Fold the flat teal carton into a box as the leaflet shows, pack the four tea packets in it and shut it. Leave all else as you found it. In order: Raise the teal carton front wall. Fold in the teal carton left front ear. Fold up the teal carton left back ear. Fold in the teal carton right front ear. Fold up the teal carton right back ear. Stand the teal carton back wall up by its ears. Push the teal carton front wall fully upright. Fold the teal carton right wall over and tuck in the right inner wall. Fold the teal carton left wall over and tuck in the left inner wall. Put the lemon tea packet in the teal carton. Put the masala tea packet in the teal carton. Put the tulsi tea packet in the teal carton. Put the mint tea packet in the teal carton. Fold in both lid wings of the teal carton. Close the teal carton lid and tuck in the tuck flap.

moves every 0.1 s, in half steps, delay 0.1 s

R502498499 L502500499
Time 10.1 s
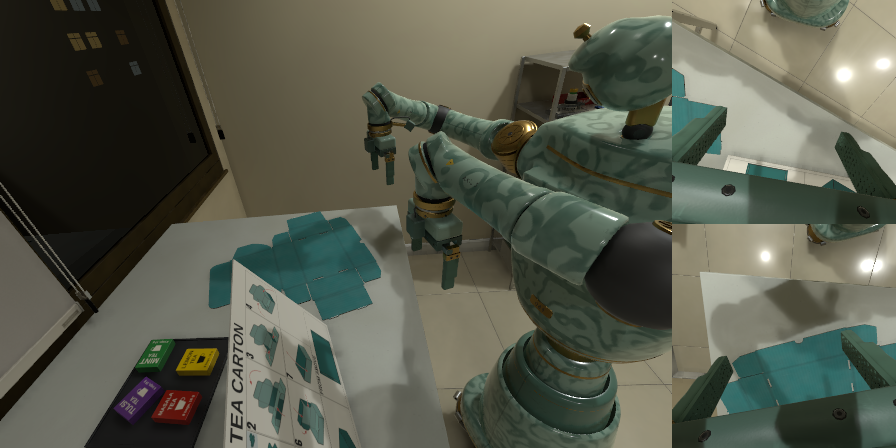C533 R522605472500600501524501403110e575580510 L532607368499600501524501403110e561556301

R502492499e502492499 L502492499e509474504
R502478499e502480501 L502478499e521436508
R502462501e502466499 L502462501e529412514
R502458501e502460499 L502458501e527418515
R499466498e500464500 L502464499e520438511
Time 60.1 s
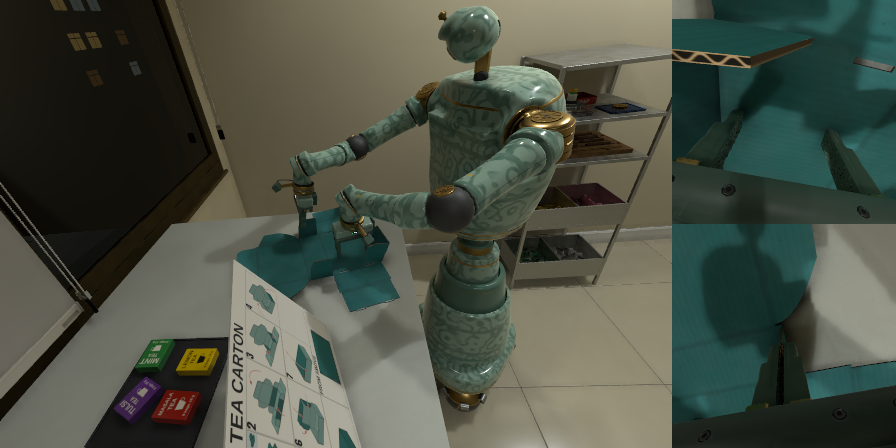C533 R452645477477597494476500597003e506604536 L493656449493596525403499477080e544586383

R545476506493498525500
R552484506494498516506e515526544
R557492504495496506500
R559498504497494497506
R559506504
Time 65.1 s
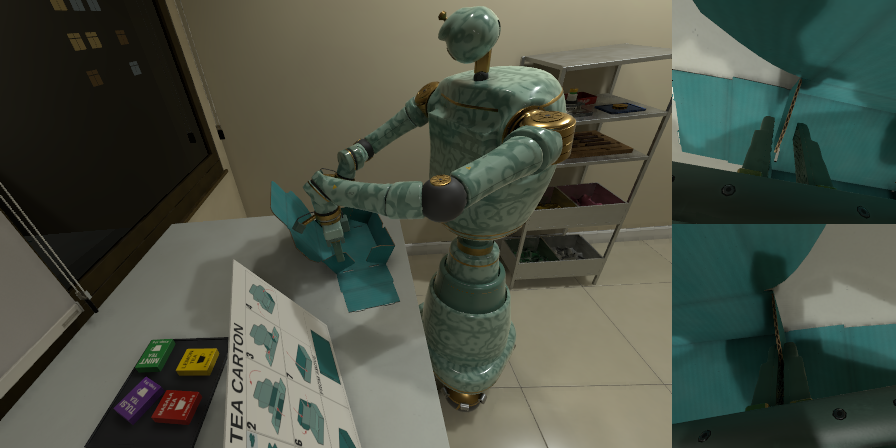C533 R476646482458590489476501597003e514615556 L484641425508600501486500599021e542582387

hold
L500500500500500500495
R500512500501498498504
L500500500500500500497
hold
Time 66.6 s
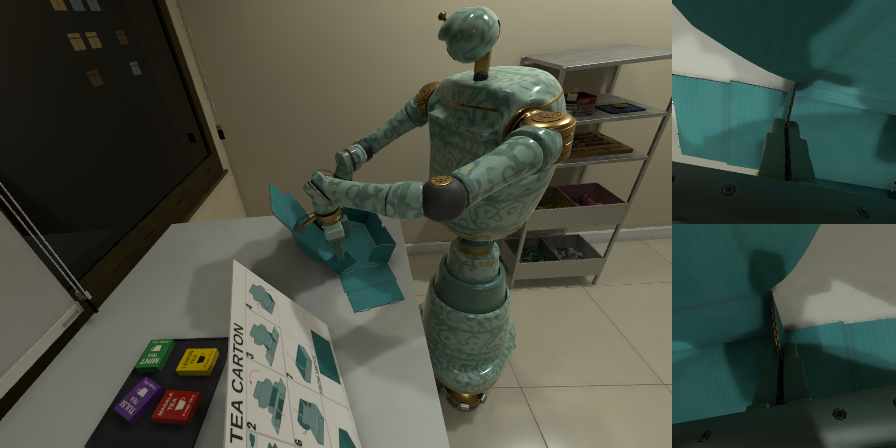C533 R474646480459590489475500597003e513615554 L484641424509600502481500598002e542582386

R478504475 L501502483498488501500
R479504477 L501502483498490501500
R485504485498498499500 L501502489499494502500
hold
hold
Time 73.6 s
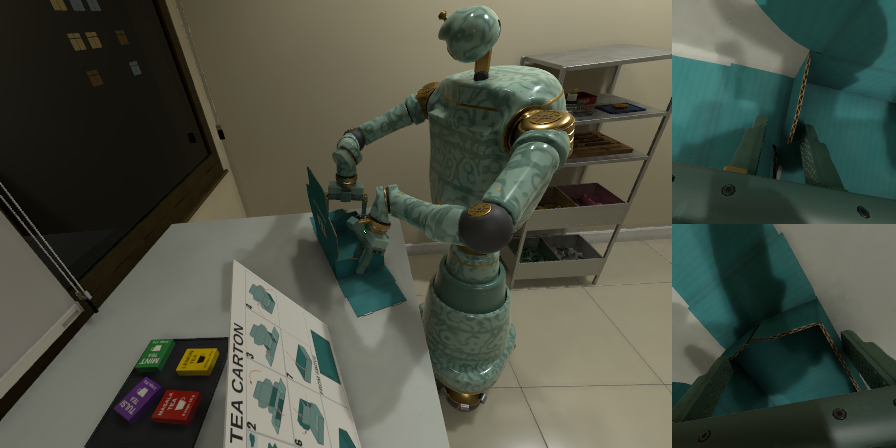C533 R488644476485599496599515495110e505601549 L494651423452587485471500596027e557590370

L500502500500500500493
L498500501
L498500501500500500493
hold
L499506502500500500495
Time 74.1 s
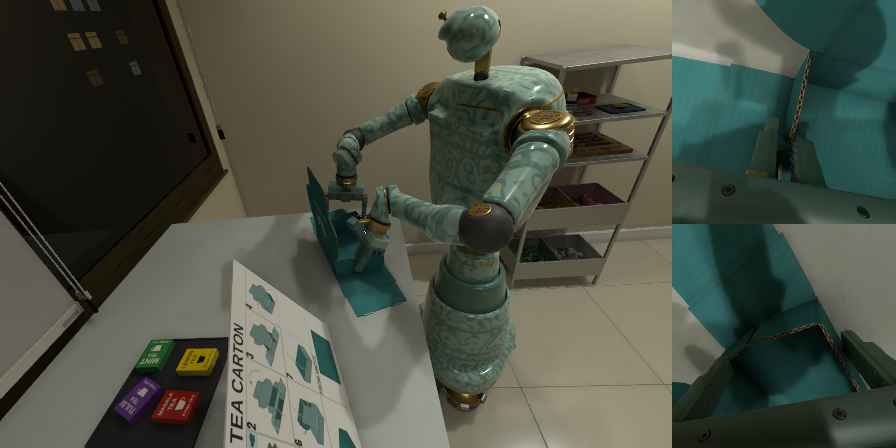C533 R488644476485599496599515495110e505601549 L494651423452586486472500596013e557590369

L499510504
R502510501 L499508502500500500497
hold
hold
R502508501 L499506498
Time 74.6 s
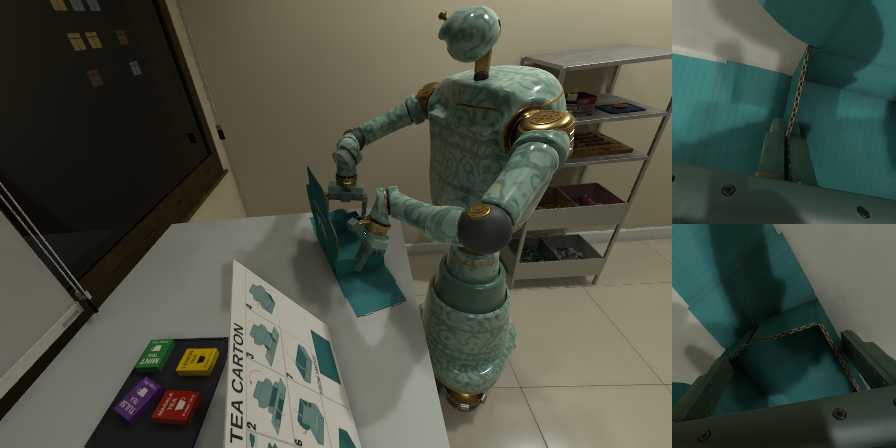C533 R488644476485599496599515495110e505601549 L494652424452586486472500596003e557590370

R503500503501500496500 L499510498
R505466509501492496500 L499510498499500498504
R506432521503482495500
R493436548504456493500e495468541
R478466575505432490500e510498562
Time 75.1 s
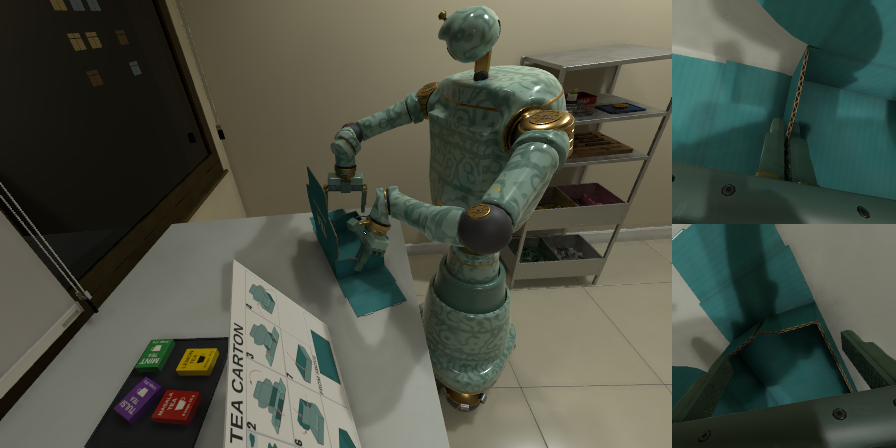C533 R489635480487599496599513504110e504596551 L494652424452586486472499596003e557591370

R467492593505420488500e521514571
R463504596507416488500e523516564
R462514590506416492500e525524551
R460520585505414496500
R456526579504414501500
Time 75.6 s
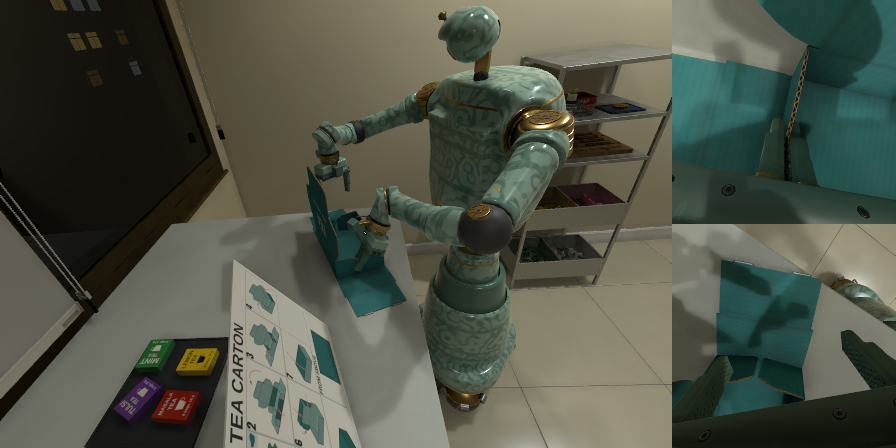C533 R481635503500600496571502570110e509599567 L494652424452586486472499596003e557591370

R455532574505416503500
R454540565503416503500
R454546555503414503500
R453556541501414504500e521546488
R456558527501420504500
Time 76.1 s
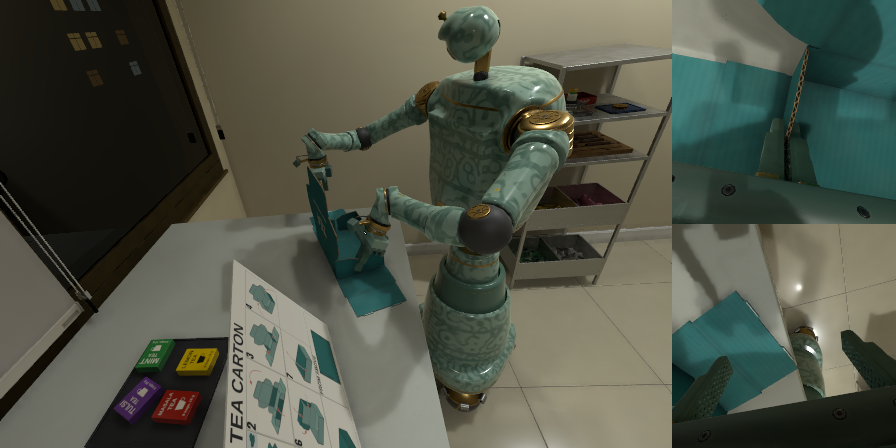C533 R470644521501600500502500600110e515608572 L494652424452586486472499596003e557591370

R471540515501450502500
R488516503501480502500
hold
hold
hold
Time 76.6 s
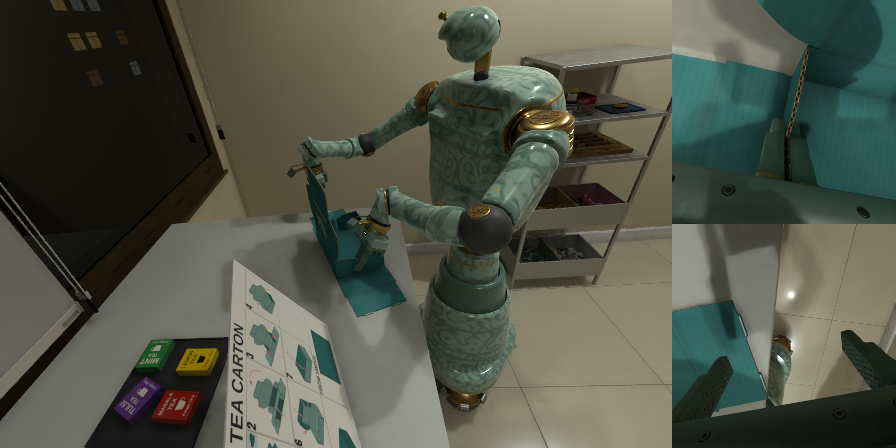C533 R465651524500600500472500596110e518614569 L494652424452586486472499596003e557591370

hold
hold
R499498496
hold
hold
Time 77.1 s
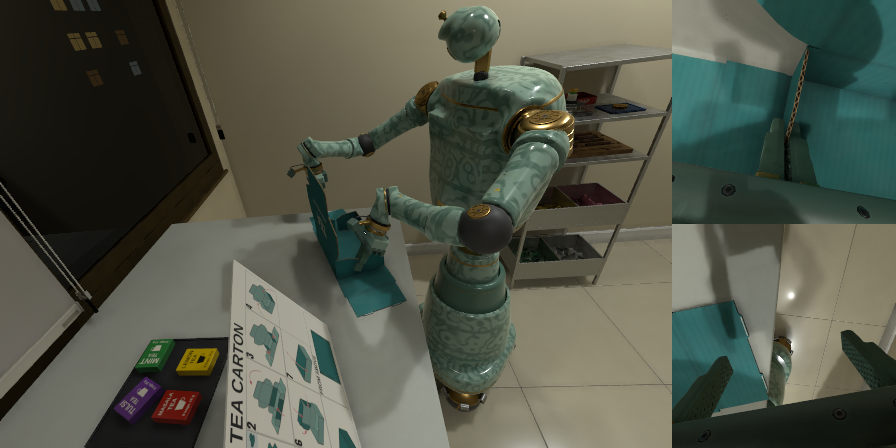C533 R465651523500600500472500596110e518614569 L494652424452586486472499596003e557591370

hold
R500510500500492500460
R498520501500484500460
R496526501500482500460
R497526503500482500475
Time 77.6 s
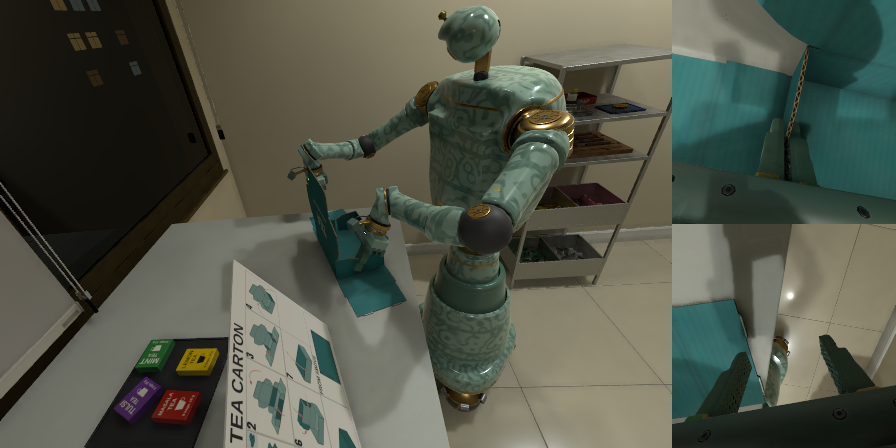C533 R465653523500600500465500594059e518616568 L494652424452586486472499596003e557591370

R498522501
R499518498
R499514498
R499514498
R503508489
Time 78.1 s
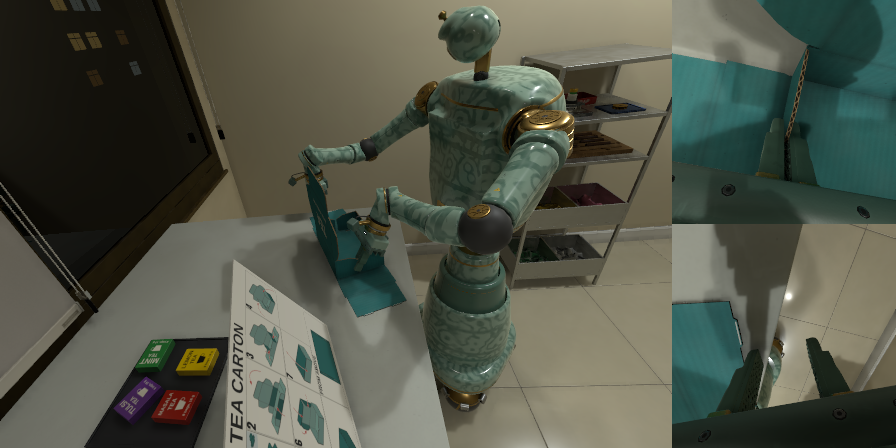C533 R464658523500600500459500591045e520619566 L494652424452586486472499596003e557591370

R507508479500500500500
R506502477499500502500
R505496482495500510500
R502494491485500527500e540534524
R502490491477502544500
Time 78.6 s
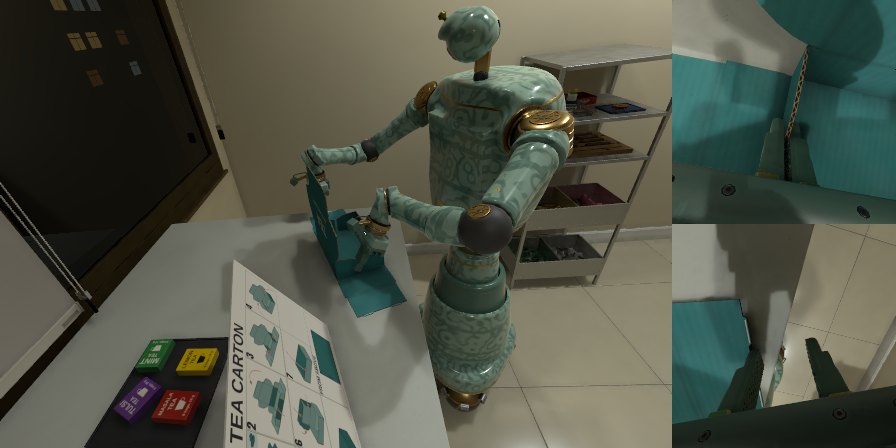C533 R465658521494600498459499591044e521620566 L494652423452587486472500596003e557590370

R506488492480512545500 L501510502
R510488491483524536500
R512490492484542517500
R514492492481552499500e517516493
R511492486473530479500e499504490
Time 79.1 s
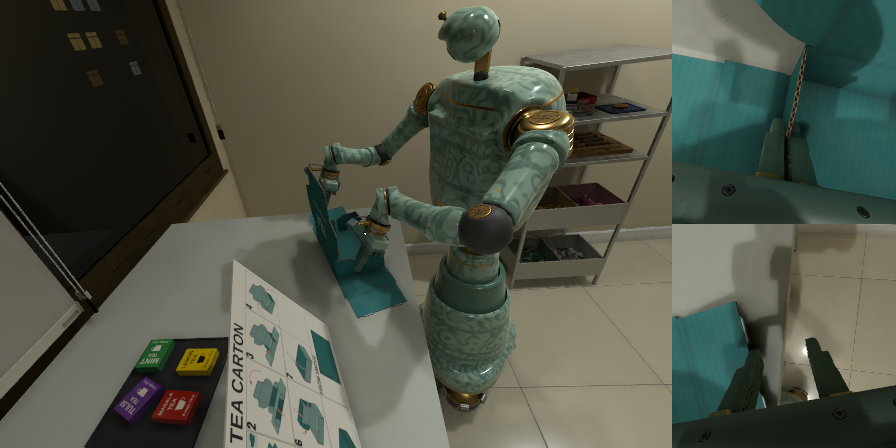C533 R466655521464593490476501597044e534629574 L494652423452587487472499596003e557591370

R507492479469496465500
R502486470480472454500
R500476465498462451500
R505462453508470462500
R512458442511482480500
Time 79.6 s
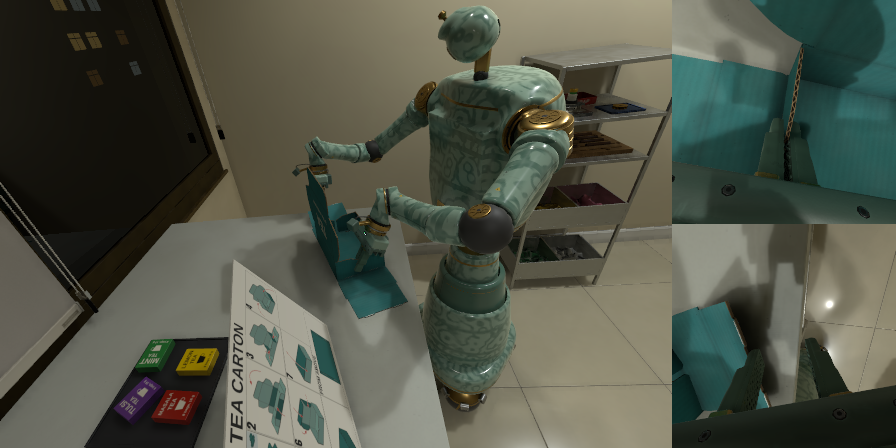C533 R467651516498598479476520595043e525622570 L494652423452586486471500596003e557591370

R520468432517492495500
R520482434522498504500
R515506450523500506500
R507530475521500507500
R498550507514500504500e511526480
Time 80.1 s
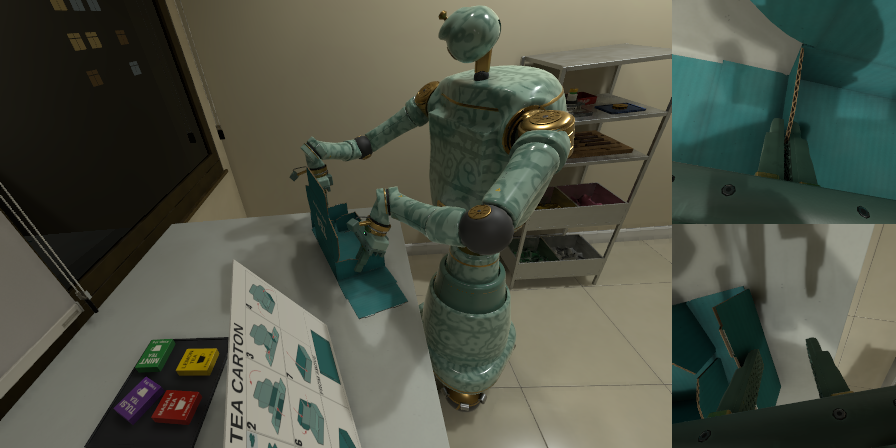C533 R471647502501600495472505596045e513613559 L494652423452586486471500596003e557591370

R491558528507500502500e524538497
R493546525
R497528511
R499518502
R500516500
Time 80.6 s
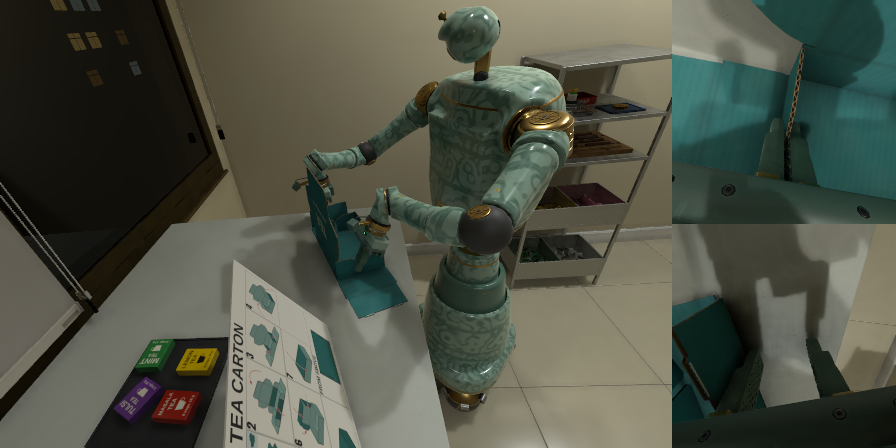C533 R470657506500600500472500596045e517619557 L494652423452587486471499596003e557591370

hold
hold
R500504485499498498500
R500504473
R500502473
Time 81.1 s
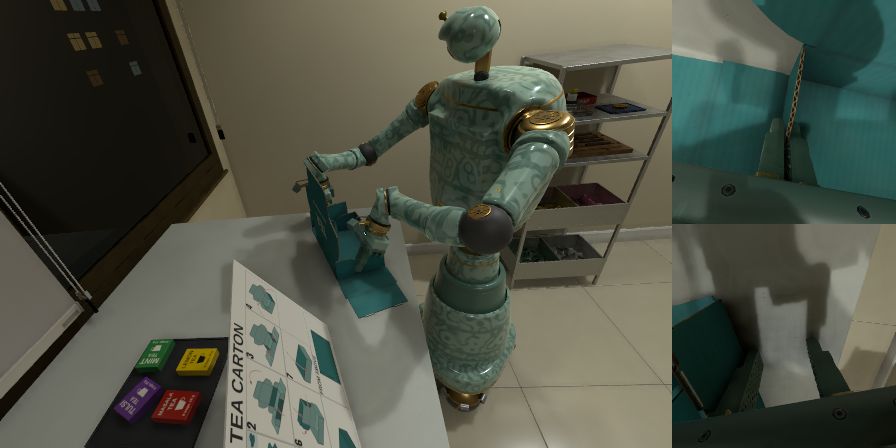C533 R470658505500600501471499596045e517620557 L494652423452587486471500596003e557591370

hold
R502496487496498499500
R502488487491500498500
R505474482475500501500
R508460477459502503500 L499510504499502498504
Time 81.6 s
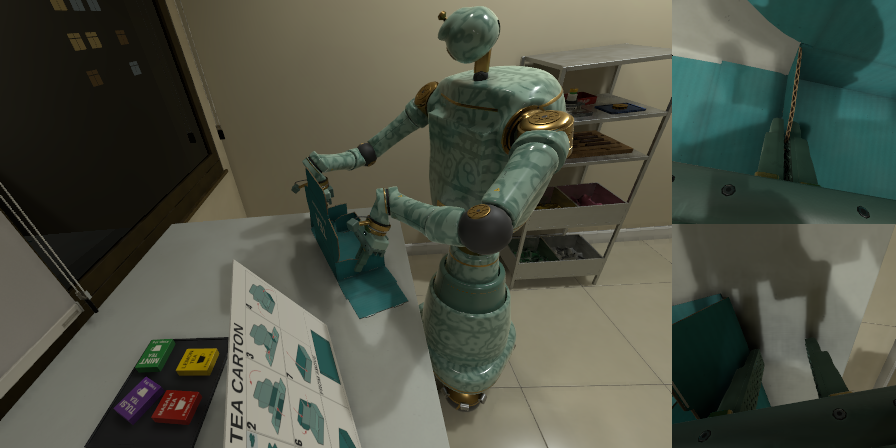C533 R470657503500600498471502596043e517619555 L494652423452586486471500596004e557591370

R510454470454504513500
R510456464457508523500e546542522 L501512504
R514460456465510529500e548546509
R517464449474510533500e544544495
R519470443483510528500
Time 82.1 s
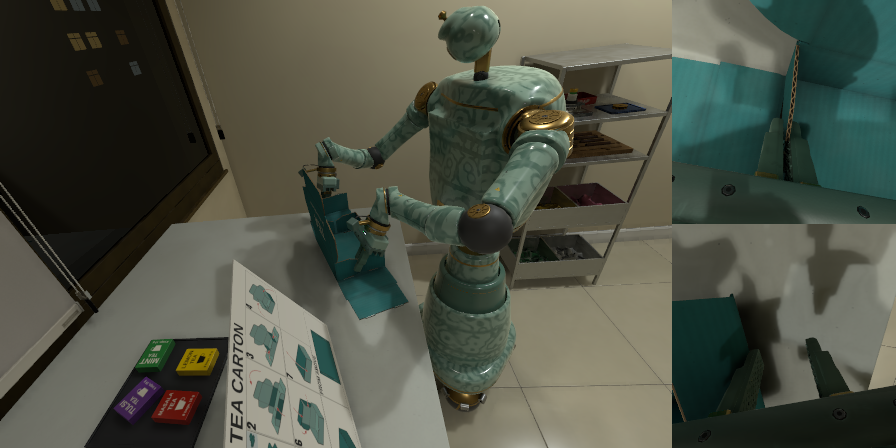C533 R472646495481592466472528592044e525627562 L494652423451586485471500596004e557590370

R517476445489508520500
R510486464495504512500
R503496489
R492506523496500499500
R483516551
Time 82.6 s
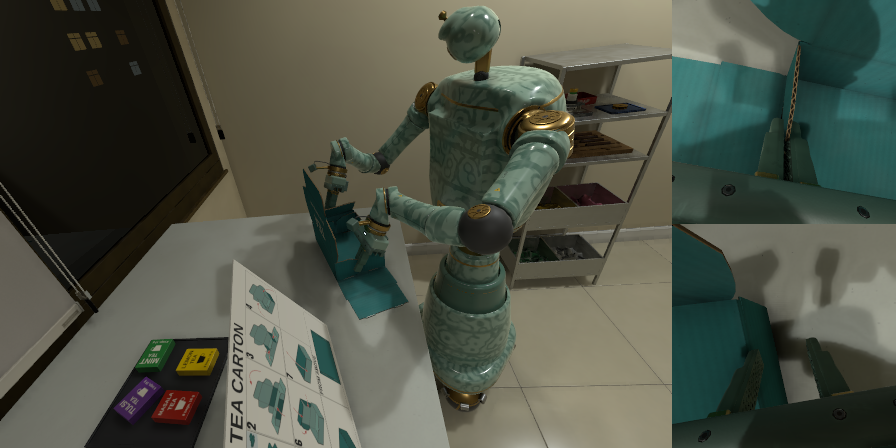C533 R475642487467586461472530591045e529632558 L494652423452586485471500596004e557590370

R477522563496500499500e527506542
R473520558494500502500
R469496538495502506500
R468474518496504507500
R478476504
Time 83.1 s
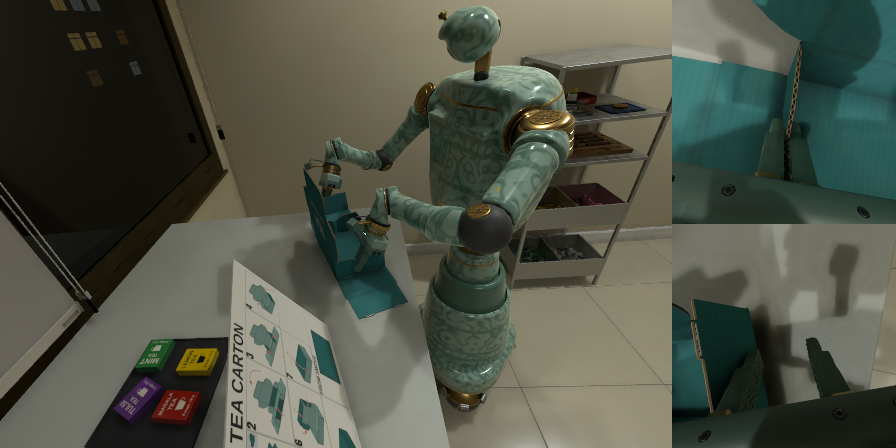C533 R468644499466584458472534590045e534632567 L494652423452586486471500596003e557590370

hold
R498498501
hold
hold
hold
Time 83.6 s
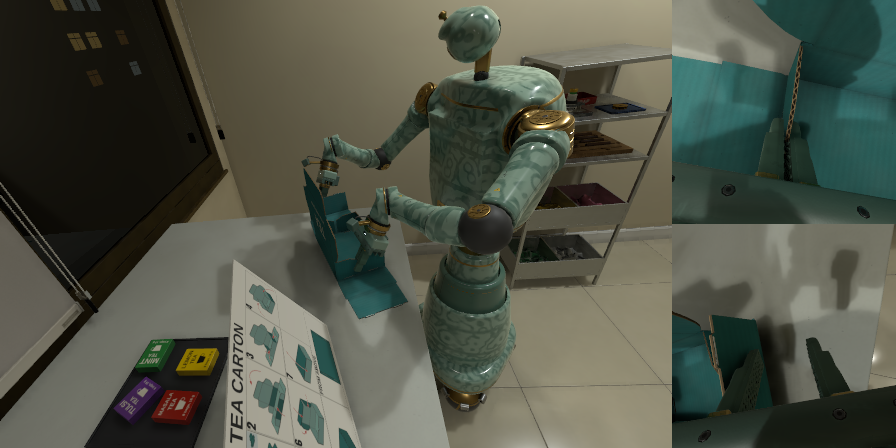C533 R466642500464583457472534590045e532631567 L494652423452586486471500596003e557590370

R499500502
hold
R501502502
hold
hold
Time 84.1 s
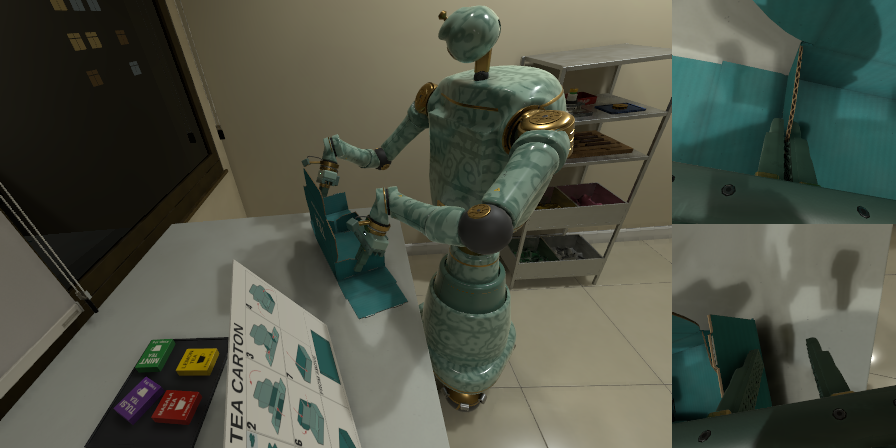C533 R467642500464583457472534590045e532631567 L494652423452586486471500596003e557590370

R498500501
R501498489501500502500
R506496469497500503500
R511494453492502502500e503516468 L502512501500500500500
R515494444483502499500 L502512499
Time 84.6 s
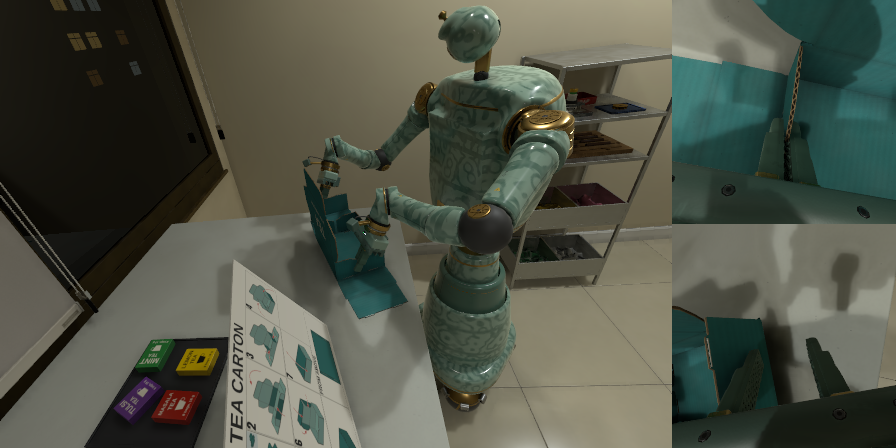C533 R467641496463582456472535589045e532631565 L494652423452586486471500596003e557590370

R517494443476502497500
R517498445474502495500 L502512499499500498500
R517504445478502496500
R517508445480502497500e523524466 L502512499
R518510447487502498500e523522464 L502512499499498498500
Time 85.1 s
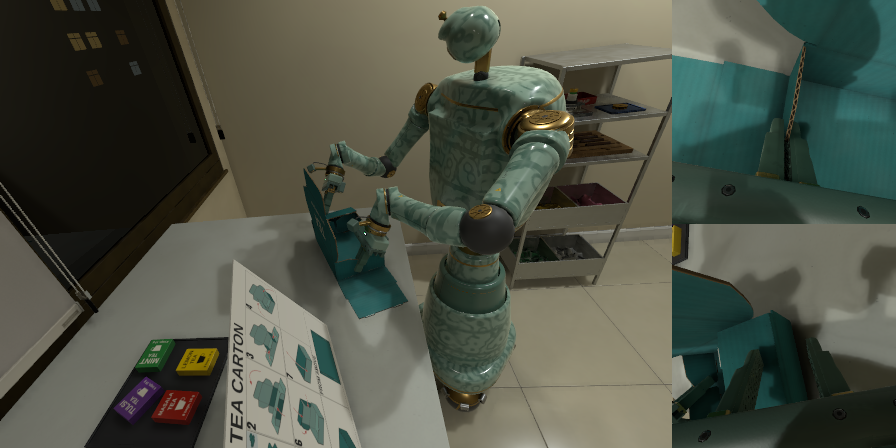C533 R472640482463573442475553581045e536636558 L494652423452586486471499596003e557590369

R516512447493500498500e514516463 L501512498
R509510458507500502500
R499508475524500510500
R491508490537500514500
R491512496542500517500
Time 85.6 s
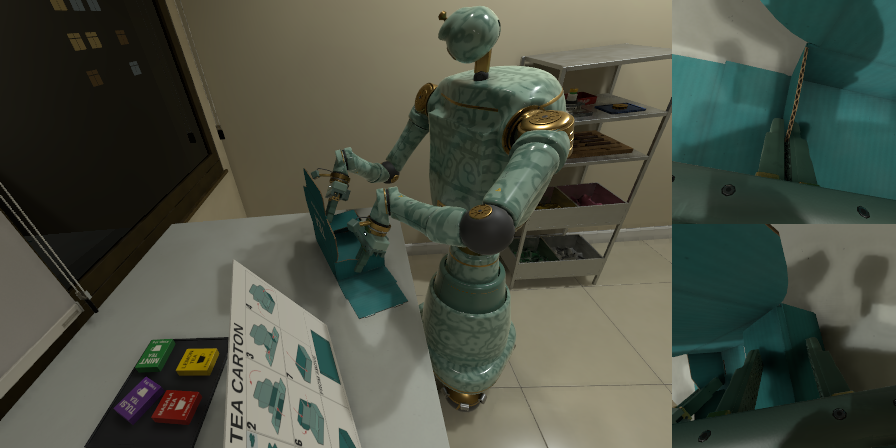C533 R474642472460574446474547584045e537639549 L494652422452586486470499595003e557591369

R493518498542502517500e484490465
R496522501542502517500e492494465
R497526505540500515500e494496473
R495532512535500515500
R495526512526500511500
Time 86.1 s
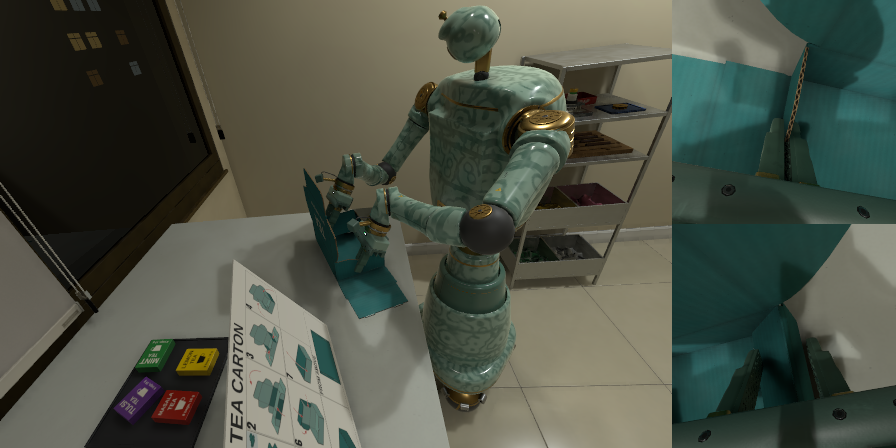C533 R472647472448582475470510595045e532636541 L494652422452586486470499595003e557590369

R496514507514500506500
hold
hold
hold
R500502500499500498492
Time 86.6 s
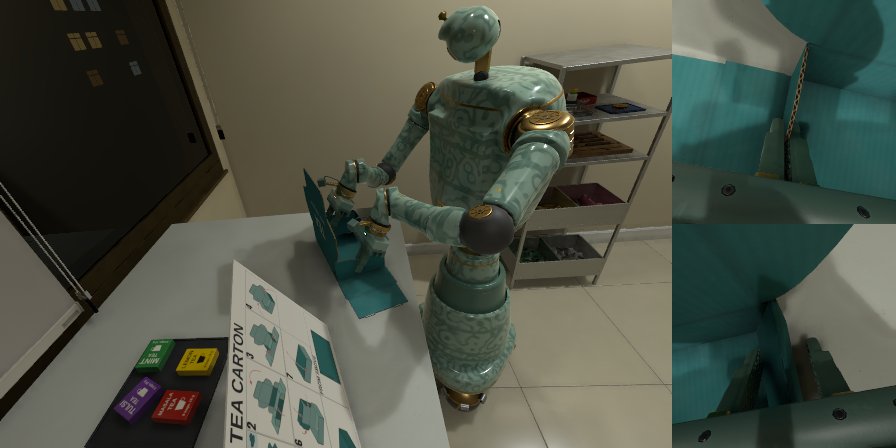C533 R472649474445582483470500595045e532636541 L494652422452586486470499595003e557590369

hold
hold
R497500503502500501492
hold
R495498504500502500492
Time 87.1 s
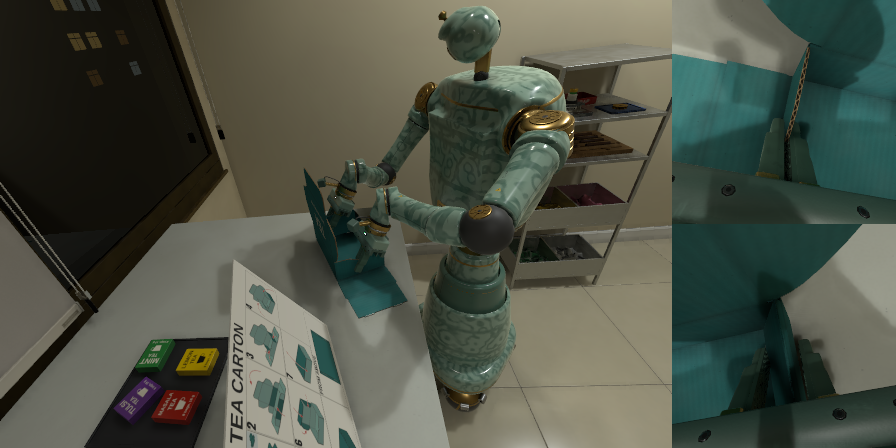C533 R472649473445582483470500595030e532636540 L494652423452587486470499595003e557590369

R497498503500502500500
R497500505501502502492
R497500505
R498500501500500500492
R498498501
